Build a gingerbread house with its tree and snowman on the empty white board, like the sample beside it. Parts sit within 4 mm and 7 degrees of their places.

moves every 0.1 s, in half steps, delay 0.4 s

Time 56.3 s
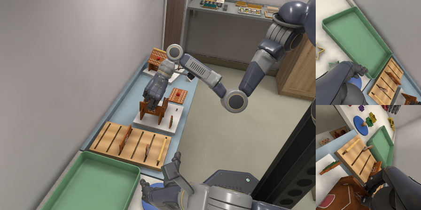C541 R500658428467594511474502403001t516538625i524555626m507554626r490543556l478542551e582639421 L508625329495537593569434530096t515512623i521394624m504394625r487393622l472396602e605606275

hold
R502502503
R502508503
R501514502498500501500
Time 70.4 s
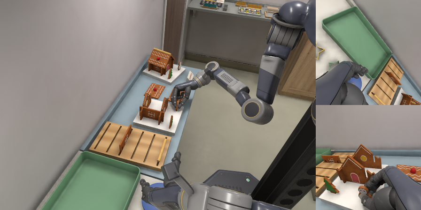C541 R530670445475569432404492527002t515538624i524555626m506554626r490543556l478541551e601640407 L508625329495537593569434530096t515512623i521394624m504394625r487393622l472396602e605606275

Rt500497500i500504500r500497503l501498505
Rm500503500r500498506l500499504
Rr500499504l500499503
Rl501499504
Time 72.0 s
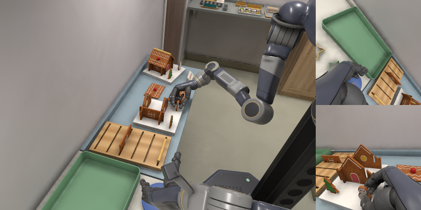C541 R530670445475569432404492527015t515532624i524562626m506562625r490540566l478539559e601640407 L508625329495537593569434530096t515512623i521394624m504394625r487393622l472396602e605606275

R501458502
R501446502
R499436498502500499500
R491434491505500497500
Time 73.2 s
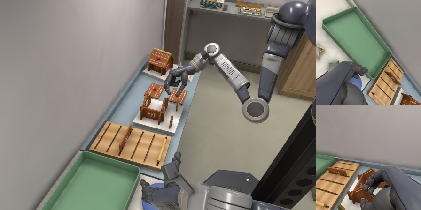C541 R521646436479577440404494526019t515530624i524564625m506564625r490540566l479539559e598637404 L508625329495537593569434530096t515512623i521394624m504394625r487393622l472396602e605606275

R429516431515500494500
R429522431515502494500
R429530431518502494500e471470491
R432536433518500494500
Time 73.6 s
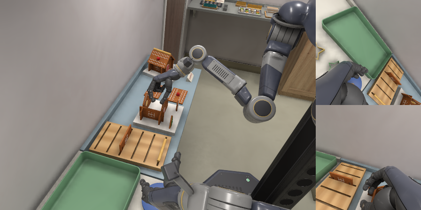C541 R504645420484586452403496526019t515530624i524564625m506564625r490540566l479539559e596630398 L508625329495537593569434530096t515512623i521394624m504394625r487393622l472396602e605606275

R440542440517500493500
R452546450515500494500
R472540471511500495500
R489530488508502497500
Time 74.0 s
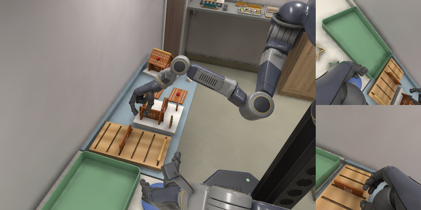C541 R488650405488592464403498526019t515530624i524564625m506564625r490540566l479539559e591624396 L508625329495537593568434530096t515512623i521394624m504394625r487393622l472396602e605606275

R499516496
R503506500500500500500
hold
hold
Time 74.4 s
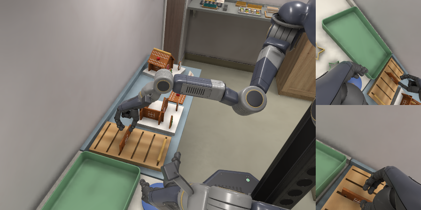C541 R477659395493597475403500525019t515530624i524564625m506564625r490540566l479539559e583620398 L508625329495537593568434530096t515512623i521394624m504394625r487393622l472396602e605606275

hold
hold
R503506500
R502514499
R502520499
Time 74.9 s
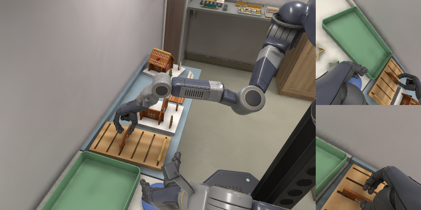C541 R476661394494597476403500526019t515530624i524564625m506564625r490540566l479539559e583621398 L508625329495537593569434530096t515512623i521394624m504394625r487393622l472396602e605606275

R500520497
R500518497500502500500
R502514499
R503508500
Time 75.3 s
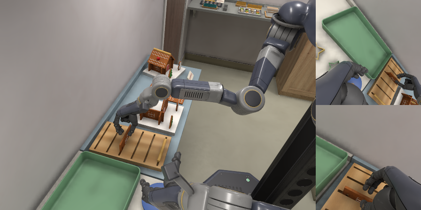C541 R476663394494597476403500526019t515530624i524564625m506564625r490540566l479539559e583621399 L508625329495537593569434530096t515512623i521394624m504394625r487393622l472396602e605606275

R503502500
hold
hold
Rt500504500i500497500m500497500
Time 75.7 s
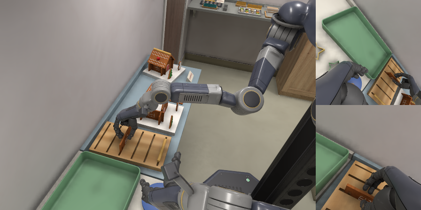C541 R476667393494597476404500526019t515530624i524564625m506564625r490540566l479539559e583623400 L508625329495537593569434530096t515512623i521394624m504394625r487393622l472396602e605606275

Rt500505500m500496500
Rt500505500i500496500m500496500
Rt500504500i500496500m500496500
Rt500504500i500496500m500496500
Rt500504500i500496500m500496500
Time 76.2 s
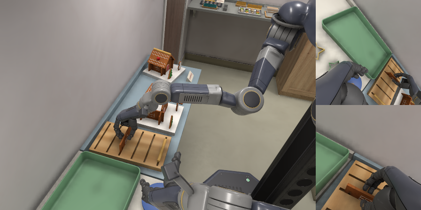C541 R476667393494597477404500526016t515532624i524563625m506562625r490540566l479539559e583623400 L508625329495537593569434530096t515512623i521394624m504394625r487393622l472396602e605606275

Rt500504500i500496500m500495500
Rt500499500i500496500m500500501
Rt500503499i499500500m500499499
Rt501508497i499499499m500498498r500500499l500501499
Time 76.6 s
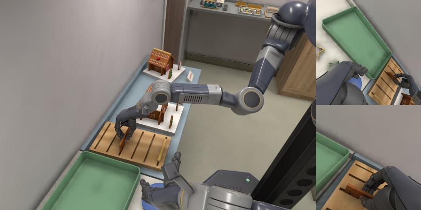C541 R476667393494597476404500526005t515537624i524558625m506557625r490540566l479539559e583623400 L508625329495537593569434530096t515512623i521394624m504394625r487393622l472396602e605606275

Rt501513496i499497499m500495498r500500497l501500497
Ri499495498m499495498l501501497
Rm499494498r500500497
R501492502m499494497r500500497l501501498
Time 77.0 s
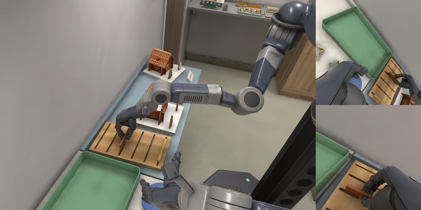C541 R476667393494597476404500526004t515537625i524556625m506556625r490540566l479539559e583623400 L508625329495537593569434530096t515512623i521394624m504394625r487393622l472396602e605606275

R501482502r500500497l500500498
R502472503r500500497l500500498
R503468500
R503470500r500501497l500501498e496484491
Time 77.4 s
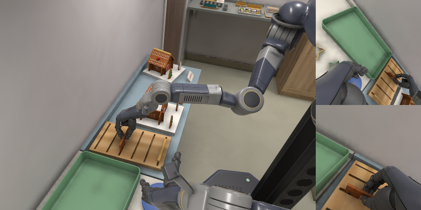C541 R476667393494597477404500526002t515539624i523556625m506556625r490540562l479540556e583623400 L508625329495537593569434530096t515512623i521394624m504394625r487393622l472396602e605606275

R501478502
hold
R502496503m500495498r499501499l500501498
hold
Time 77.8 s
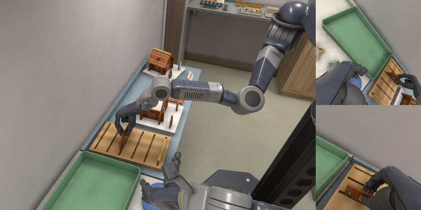C541 R476662393494597477404500526002t515539624i523556625m506556625r490540559l479540554e583621399 L508625329495537593569434530096t515512623i521394624m504394625r487393622l472396602e605606275

hold
R504494502500504500500r500501499
R503490505500510500500
R508482511500518500500
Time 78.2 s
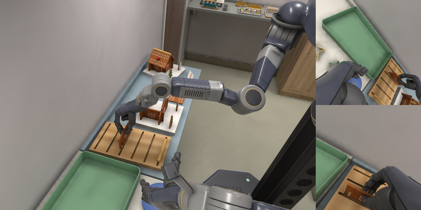C541 R476660393494597477404500526002t515539624i523556625m506556625r490541557l478541552e583620398 L508625329495537593569434530096t515512623i521394624m504394625r487393622l472396602e605606275

R515474521500526500500
R521468529500534500500
R525464539501536502500
R527464545501536502500
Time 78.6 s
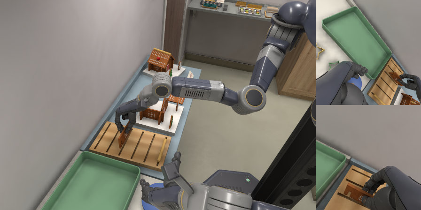C541 R476659393493597477405500532002t515539624i523556625m506556625r490542556l478542551e583619397 L508625329495537593569434530096t515512623i521394624m504394625r487393622l472396602e605606275

R528464549500536500500e512492489
R530464550500536500500e509488489
R533466553502538499500
R533468553502538499500
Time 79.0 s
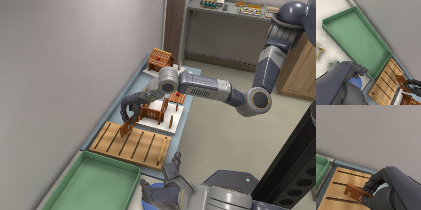C541 R480652400486597480416499554002t515539624i523556625m506556625r490542556l478542551e586620395 L508625329495537593569434530096t515512623i521394624m504394625r487393622l472396602e605606275

R531470554500536500500
R532470556500536500500
R532472556500536500500
R532476556502536499500
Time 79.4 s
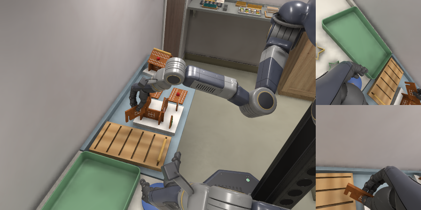C541 R487644412481597485435499576002t515539624i523556625m506556625r490542556l478542551e589618393 L508625329495537593569434530096t515512623i521394624m504394625r487393622l472396602e605606275

R531480554502536499500e490488497
R531482554500536500500
R532486551500536500500
R530492550500536500500
